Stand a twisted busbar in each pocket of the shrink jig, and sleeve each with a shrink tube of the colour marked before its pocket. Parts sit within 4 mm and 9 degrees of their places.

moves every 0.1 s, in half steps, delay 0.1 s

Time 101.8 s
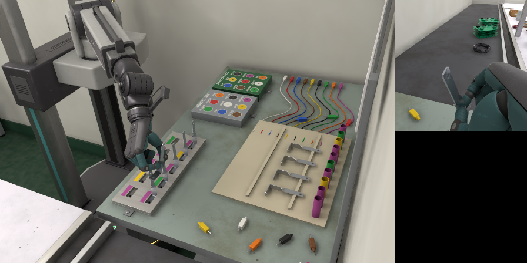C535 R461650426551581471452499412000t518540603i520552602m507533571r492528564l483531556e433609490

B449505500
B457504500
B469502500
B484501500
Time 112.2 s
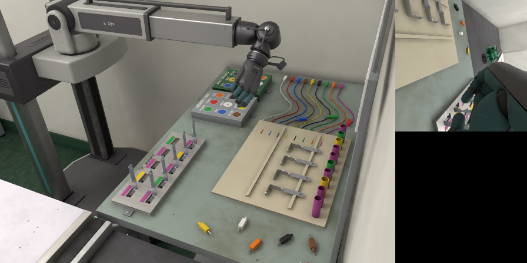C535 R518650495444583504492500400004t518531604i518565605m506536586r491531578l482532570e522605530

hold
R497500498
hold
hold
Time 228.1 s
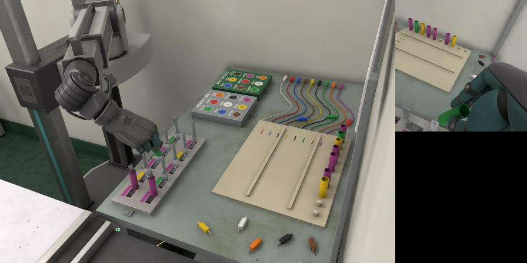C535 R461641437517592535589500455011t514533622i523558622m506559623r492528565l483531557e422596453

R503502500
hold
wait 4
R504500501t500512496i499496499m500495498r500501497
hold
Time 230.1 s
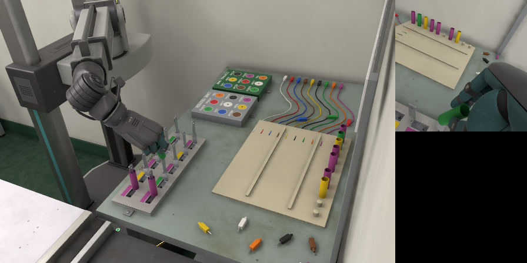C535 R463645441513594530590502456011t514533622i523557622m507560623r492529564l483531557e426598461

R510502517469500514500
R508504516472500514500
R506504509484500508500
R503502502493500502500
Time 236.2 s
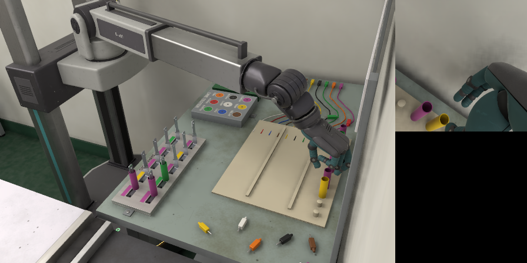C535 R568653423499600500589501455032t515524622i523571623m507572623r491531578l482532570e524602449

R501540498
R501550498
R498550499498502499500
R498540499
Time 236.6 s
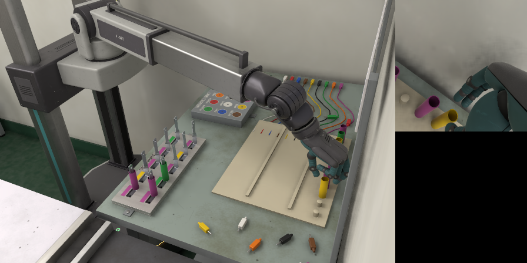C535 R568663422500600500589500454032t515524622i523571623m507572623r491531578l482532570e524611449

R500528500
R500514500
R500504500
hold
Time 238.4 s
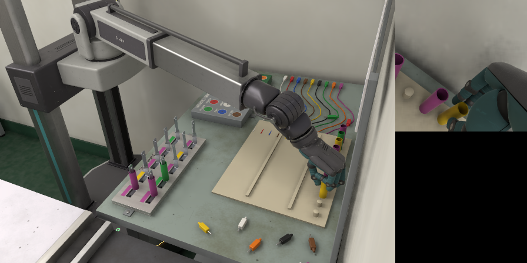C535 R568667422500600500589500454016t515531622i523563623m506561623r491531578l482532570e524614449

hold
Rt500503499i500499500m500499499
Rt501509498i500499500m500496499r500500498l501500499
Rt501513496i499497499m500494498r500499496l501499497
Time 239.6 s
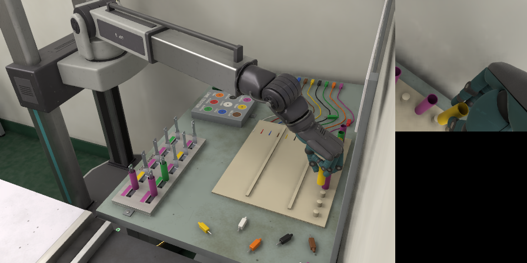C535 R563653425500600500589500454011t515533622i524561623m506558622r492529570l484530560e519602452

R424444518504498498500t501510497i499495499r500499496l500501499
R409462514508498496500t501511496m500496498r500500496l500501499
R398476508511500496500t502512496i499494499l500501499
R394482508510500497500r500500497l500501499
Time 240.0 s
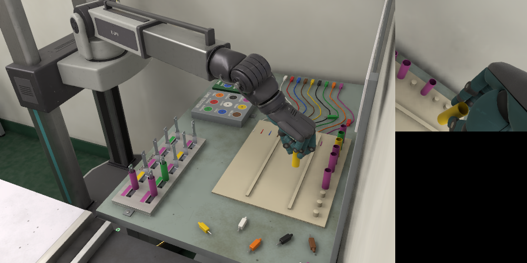C535 R544643428503600505589500454011t515533622i524561623m506558622r492528567l483531558e500594454

R393482509510500497500r500500497
R393482509511500496500r500500497
R391484508511498496500
R392486506512498497500
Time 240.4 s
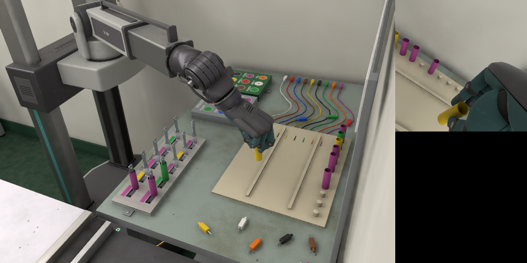C535 R520639430507599512589499454011t516533622i524561623m506558622r492528565l483531557e477591454

R392486506512500497500
R391488508510500497500
R391494508510500497500
R391498508511498496500
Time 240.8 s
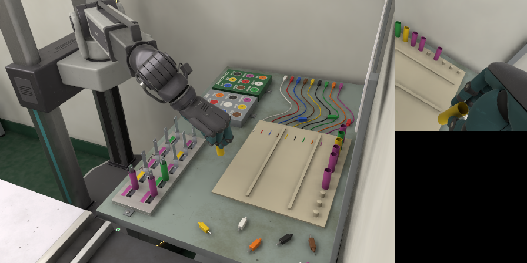C535 R497636432510598519589500454011t516533622i524561623m506558622r492528564l483531557e455590455

R391500508512498497500
R391502508512500497500
R392502506511500496500
R392502506510498497500
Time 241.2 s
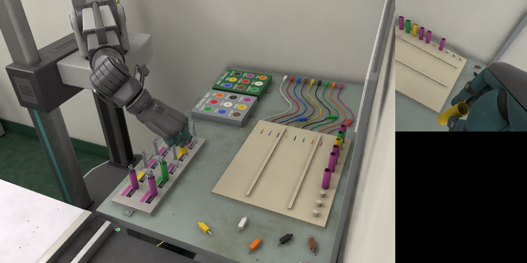C535 R473636434514595526589500455011t516533622i524561623m506558622r492528564l483531557e433591455

R394502508511498498500
R400502507511500498500
R414502505510500497500
R432502504507500498500
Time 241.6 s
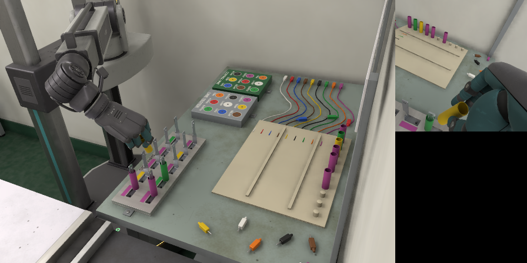C535 R451636436516593533589500455011t516533622i524561623m506558622r492528564l483531557e414592454

R456502502506500499500
R474502501t500510496m500498499l501500500
Rt500509497i499495499
R498500499t500508497
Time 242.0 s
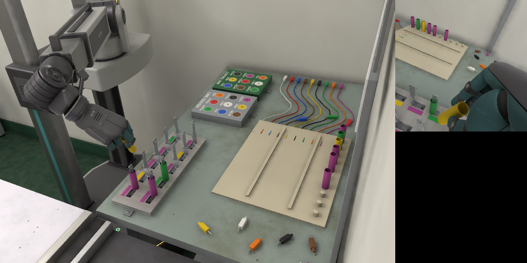C535 R444636437517592535589501455011t515533622i524561623m506558622r492528564l483531556e408592453

Rl500500501
Rr500501499
hold
hold
R504500501
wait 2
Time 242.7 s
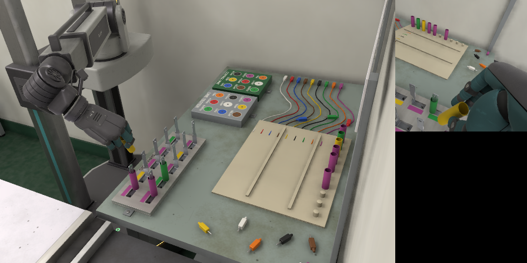C535 R444636437517592535589501455011t515533622i524561623m506558622r492529564l483531557e408592453

hold
B500504500
B500513500
Rt502509497l501500501 B499521500
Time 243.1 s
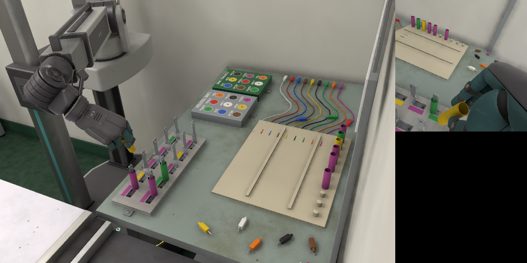C535 R445636438517592535589501455011t515533622i524561623m506558622r492529564l483531557e409592456

R506498505 B499519500
hold
hold
hold
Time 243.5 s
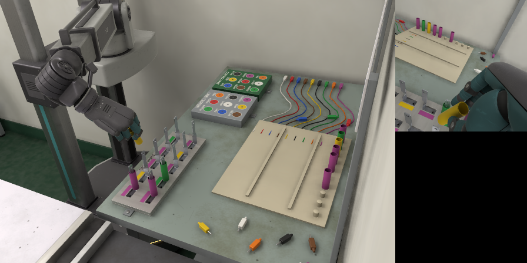C535 R448636444517592535589501455011t515533622i524561623m506558622r493529564l483531557e411592460

hold
hold
hold
hold
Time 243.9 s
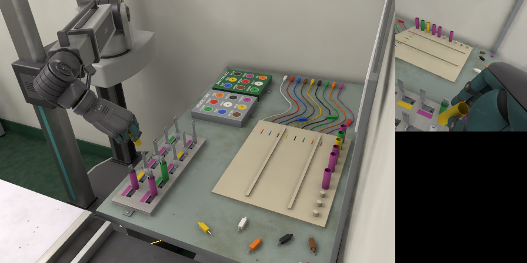C535 R447636443517592535589501455011t516533622i524561623m506558622r493529564l483531557e411592460

R503508500
R502518501501500498500
R502522501500500497500
R502518501
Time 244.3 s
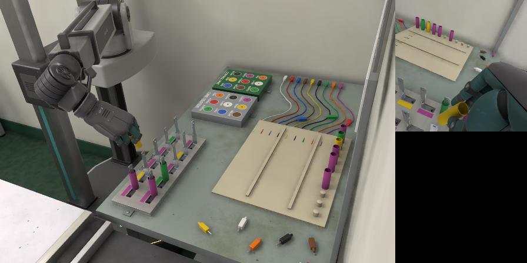C535 R447639443518592535589500455011t516533622i524561623m506558622r493529564l483531557e411595460

R502512501
R502508501
hold
R503502500
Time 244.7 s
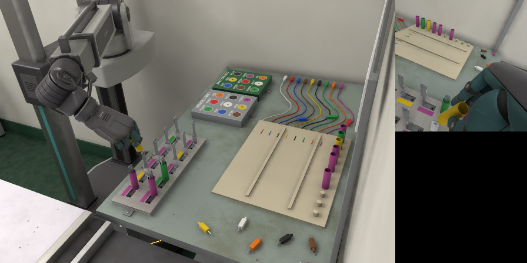C535 R447641444518592535589499455011t516533622i524561623m506558622r493529564l483531557e410597461

hold
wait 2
R505510504
R505518506
R506518505
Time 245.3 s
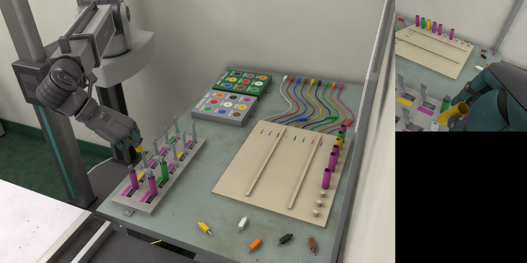C535 R447643444518592535589500455011t516533622i524561623m506558622r493529564l483531557e411599461

R505514504
R504508505
R506502509
R507500510
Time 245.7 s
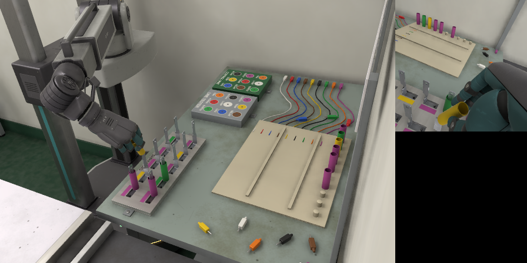C535 R448645446518592535589500455011t516533622i524561623m506558622r493529564l483531557e411600463

R507500510496500502500
R510498513484500508500
R511498516472500514500
R511500518469500514500
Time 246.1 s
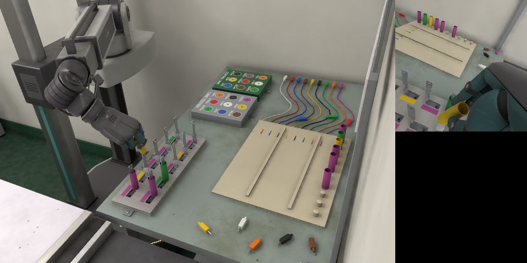C535 R449645448514595527589499455011t516533622i524561623m506558622r493529564l483531557e414598470

R509504514472500514500
R507504508483500510500
hold
hold
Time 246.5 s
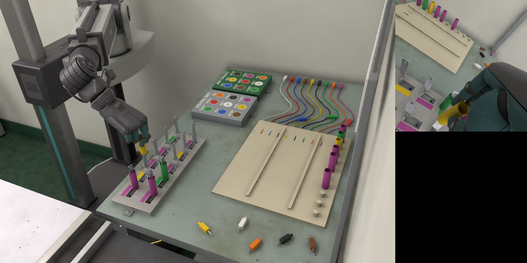C535 R450646450506599511589499455011t516533622i524561623m506558622r493529564l483531557e418597478

R503508502493500502500
R504518505488500506500
R505530506487500508500
R505540504488500506500
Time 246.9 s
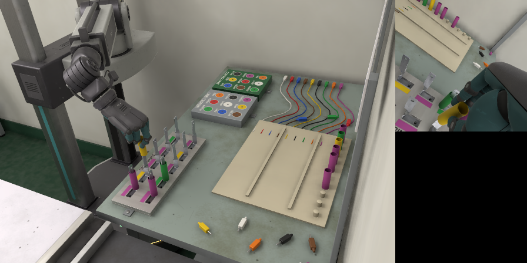C535 R450648450504600505589499455011t516533622i524561623m506558622r493529564l483531557e419600482

R504546501492500504500
R503548500
R501546498
R501540498
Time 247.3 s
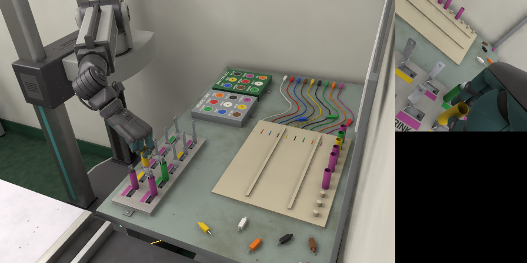C535 R451659451501600501589499455011t516533622i524561623m506558622r493529564l483531557e420608484

R501530498
R502520501
R502510501
hold
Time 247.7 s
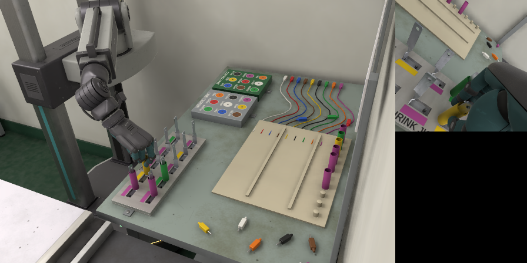C535 R450665451501600501589499455011t516533622i524561623m506558622r493529564l483531557e420612484

hold
Rt500504499i500497500m500499500
R503502500t500501500i500499500m500499500r500500501l500500501
Rt500499500i500501500m500501500r500500501l501500500
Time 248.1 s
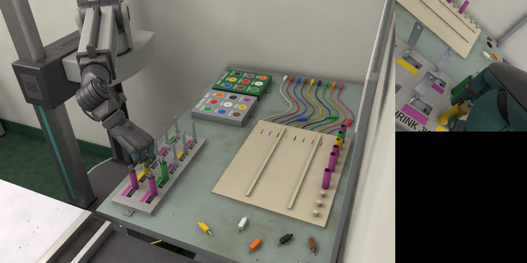C535 R451665451501600501589499455013t515532622i524561623m506559622r493529565l483531557e420612484

R501498498r500500499l500500499
R501492498t500499499i500501500m500502499r500500499l500500499
R503484500i500502500m500502500
R503464500t500495500i499506500m500506500r500500501l500500501
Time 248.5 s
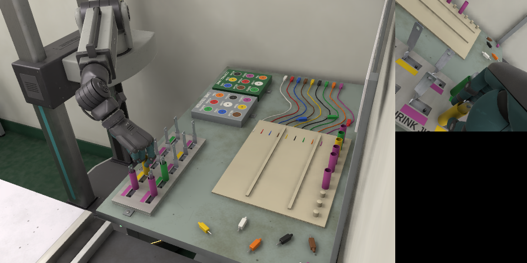C535 R451662451501600500589499455016t515531621i524563623m506561622r493529564l483531556e420610484

R506446499t500493500i500508500m500510501r499499505l500500506
R522442497i500507500r499501510l500500509
R543448493l500500505
R568466489m500502500r499502505l500500506
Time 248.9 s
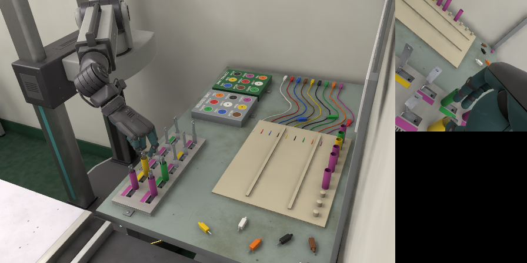C535 R457650450501600500589499455031t515524621i524571623m506570623r492530574l483531564e424601483

R586484485r499502504l500501506
R596494482l500502506
R599498482
R602500482
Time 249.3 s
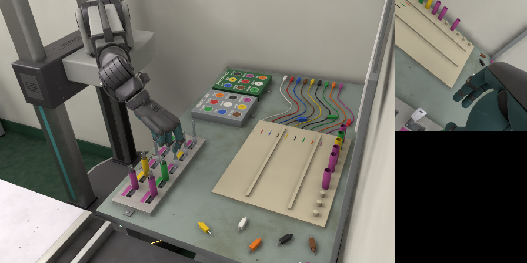C535 R478649446501600501589500455032t515524621i524571623m506571623r491532578l482532569e440599479

R603500483
R603500483498502499500r500499500
R600500483
R600500483
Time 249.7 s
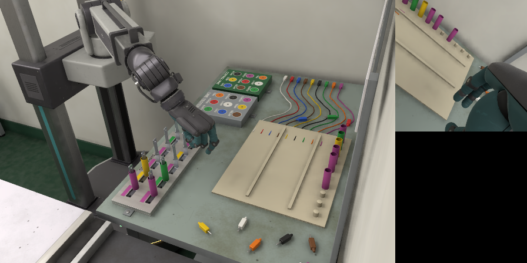C535 R497649443501600501589500455032t515524621i524571623m506571623r491531579l482532570e459599474

R602500482r500500499l500500501
R602498482
R600500483
R600500483
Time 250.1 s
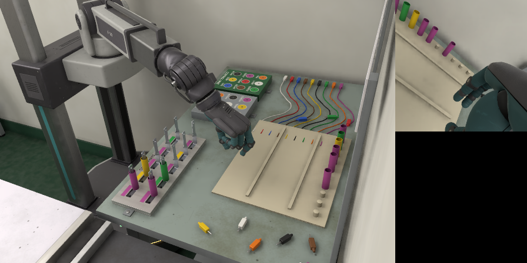C535 R519649439501600501589500455032t515524621i524571623m506571623r491531579l482532570e479598469

R600500483
R600504483
R600508483
R599510482
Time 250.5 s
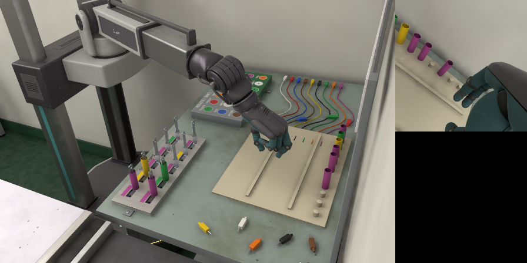C535 R541649436500600501589500455032t515524621i524571623m506571623r491531579l482532570e499599464

R598512484
R596512482499500502500
R592512484
R580510487
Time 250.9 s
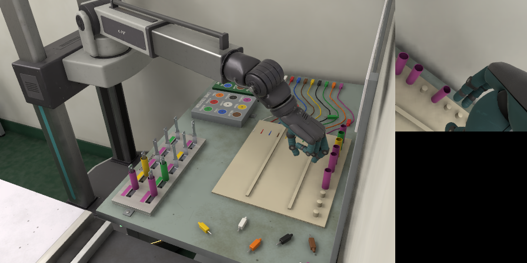C535 R564652432499600500589501455032t515524621i524571623m506571623r491531579l482532570e519601459

R561508489
R539506495
R521504496
R510500497
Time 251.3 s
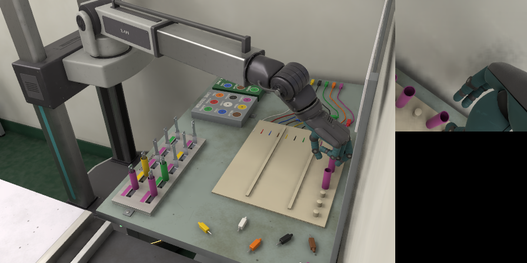C535 R572654431499600500589501455032t515524621i524571623m506571623r491531579l482532570e528602457

hold
hold
R500500500
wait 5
R498498499
hold
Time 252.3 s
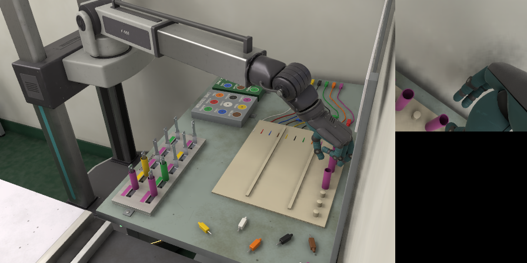C535 R572653430500600500589500455032t515524621i524571623m506571623r491531579l482532570e528602457

hold
hold
R500522500500502500500
R500542500
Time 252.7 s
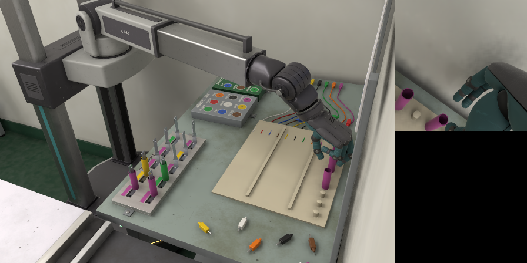C535 R572657430500600500589500454032t515524621i524571623m506571623r491531579l482532570e528604457

R502550501
R500550500
R501540498
R500528500
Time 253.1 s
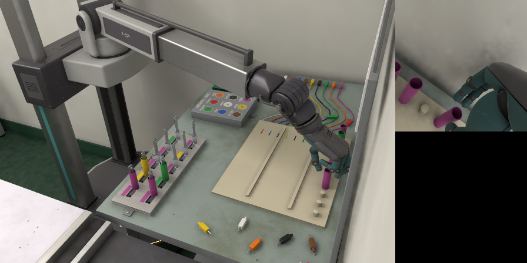C535 R572665430500600500589500454032t515524621i524571623m506571623r491531579l482532570e528613457

R500516500
hold
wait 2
Rt500502500i500496500m500497500
Rt500504500i500494500m500496500
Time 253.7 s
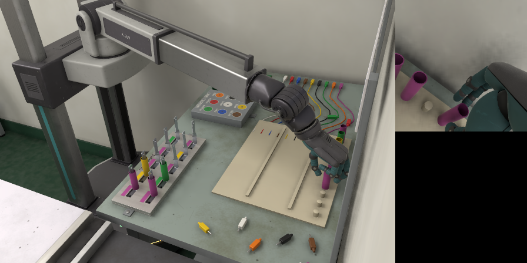C535 R572667430500600500589500454032t515524621i524571623m506571623r491531579l482532570e528614457

Ri500494500m500496500
Rt500503500i500494499m500496500
Rt500503500i500494499m500496500
Rt500503500i500495499m500496500
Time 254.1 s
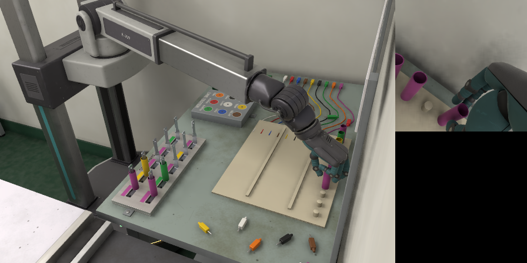C535 R572667430500600500589500454021t515528621i524563623m506565623r491531579l482532570e528614457

Rt500503500i500498500m500496500
Rt500504500i500499500m500496500
Rm500496500
Rt500499500i500502500m500496500
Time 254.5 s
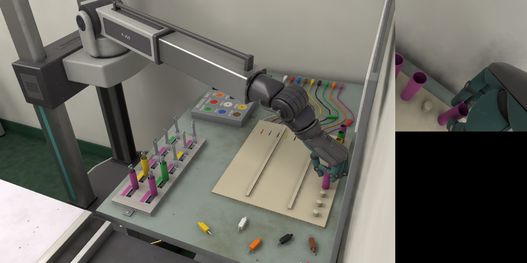C535 R572667430500600500589500454015t515531622i524561623m506560623r491531579l482532570e528614457

Rm500495500
Rt500505499i499499500m500499499
Rt501511497i499496499m500499498r501499496l501499498
Rt500508498i500497500m500500499l501499496
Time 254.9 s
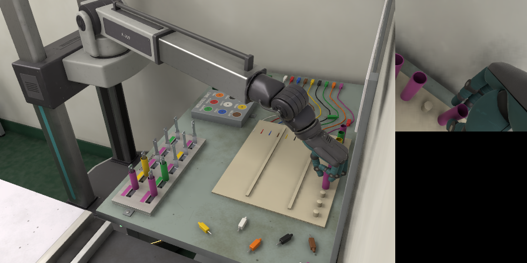C535 R572667430500600500589500454014t515531622i523561623m506559623r491531579l482532570e528614457

R500492500m500498499r500499496
R500478500i499496500m500496499r500499496l501499496
R496462502t501507498i499495499m500495498r500499496l501500496
R487448508i499496499r500499496l502500496
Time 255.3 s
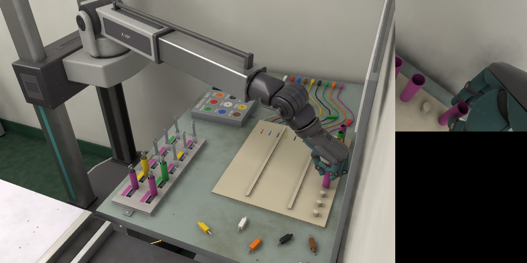C535 R572663431500600500589500454012t515533621i524561623m506559623r492530573l483531564e528610457

R473436512t501509497i499496499r500499496l501500496
R460430517501500498500r500499496l501500496
R444436518504500498500i499495499m500495499r500499496
R430448517507500498500t501511497i499494499m500495498r500499496l500500497
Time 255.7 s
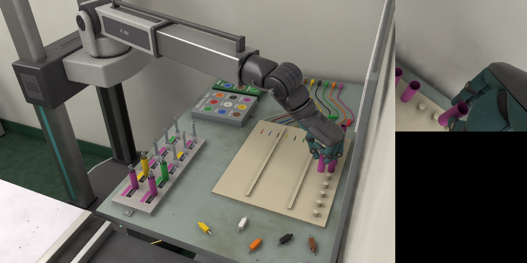C535 R565650434501600500589499454012t515533621i523561623m506559622r492529569l484531559e519598461

R417462517508500496500m499494498r500500496
R408474516511500496500
R404480515511498496500t501512496r500500497
R403480512511498496500
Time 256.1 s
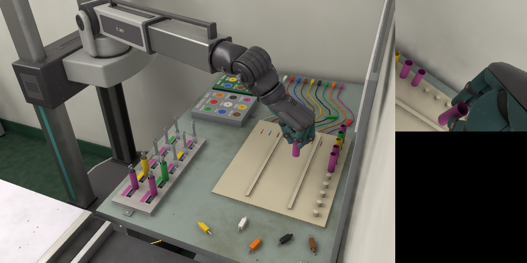C535 R546642437504600507589499454011t515533622i523561622m506558623r492528565l483531557e499593463

R402480514512500497500
R402482514512500497500
R402484514512498497500
R400488512514498495500
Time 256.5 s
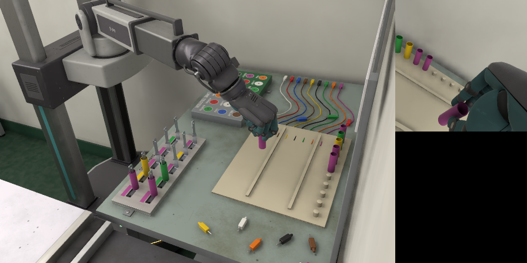C535 R525638441508599515589500454011t515533622i523561622m506558623r492528565l483531556e478590464

R400492512512500494500
R400498512511500496500
R402500514512500497500
R402502514512498497500
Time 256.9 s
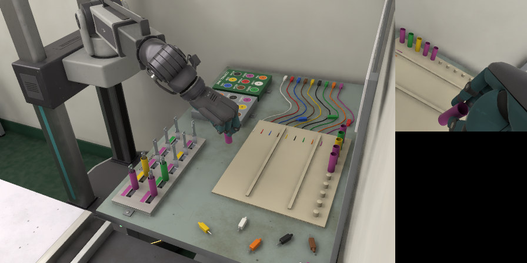C535 R503636444512597523589499454011t515533622i523561622m506558623r492528565l483531556e457590465

R402502511512498497500
R404502510512500497500
R414502510511500496500
R430502510510498497500
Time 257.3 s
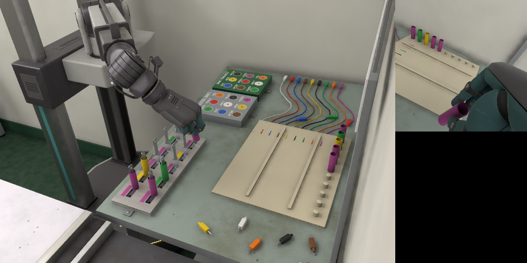C535 R482636447516594531589500455011t515533622i523561622m506558623r492528565l483531556e438592465

R450502507508498499500
R469502501
R484502501503500500500
hold
